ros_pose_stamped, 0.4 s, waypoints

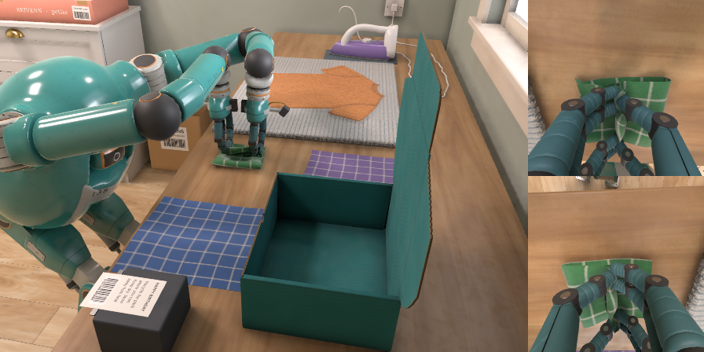R 382 187 791, 4 2 -100, -24 97 1, 0, tips 0 -9 145, 12 1 146, -12 1 146. L 467 209 790, -6 -1 -100, 24 -97 0, 0, tips 0 9 146, 12 -4 147, -12 -3 146. Base. Camera 953 -783 1382, -36 77 -53, 91 42 0
right_pose: {position: {x: 0.3823, y: 0.1868, z: 0.7908}, orientation: {x: -0.123, y: 0.992, z: 0.006, w: 0.021}}
right_gripper: {position: 0.0000}
right_thumb: {thumb_x: 0.0000, thumb_y: -0.0093, thumb_z: 0.1452}
right_index: {index_x: 0.0115, index_y: 0.0009, index_z: 0.1464}
right_middle: {middle_x: -0.0115, middle_y: 0.0011, middle_z: 0.1463}
left_pose: {position: {x: 0.4665, y: 0.2086, z: 0.7896}, orientation: {x: 0.992, y: 0.120, z: -0.028, w: 0.001}}
left_gripper: {position: 0.0000}
left_thumb: {thumb_x: 0.0000, thumb_y: 0.0092, thumb_z: 0.1462}
left_index: {index_x: 0.0115, index_y: -0.0040, index_z: 0.1473}
left_middle: {middle_x: -0.0115, middle_y: -0.0035, middle_z: 0.1461}
base: {forward: 0.0000, left: 0.0000, turn_left: 0.000}

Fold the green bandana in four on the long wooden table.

right_pose: {position: {x: 0.3790, y: 0.2015, z: 0.7911}, orientation: {x: -0.128, y: 0.992, z: 0.008, w: 0.022}}
right_gripper: {position: 0.0277}
right_thumb: {thumb_x: 0.0000, thumb_y: -0.0247, thumb_z: 0.1451}
right_index: {index_x: 0.0115, index_y: 0.0241, index_z: 0.1464}
right_middle: {middle_x: -0.0115, middle_y: 0.0239, middle_z: 0.1463}
left_pose: {position: {x: 0.4656, y: 0.2243, z: 0.7889}, orientation: {x: 0.992, y: 0.125, z: -0.028, w: 0.001}}
left_gripper: {position: 0.0275}
left_thumb: {thumb_x: 0.0000, thumb_y: 0.0245, thumb_z: 0.1451}
left_index: {index_x: 0.0115, index_y: -0.0235, index_z: 0.1462}
left_middle: {middle_x: -0.0115, middle_y: -0.0238, middle_z: 0.1460}
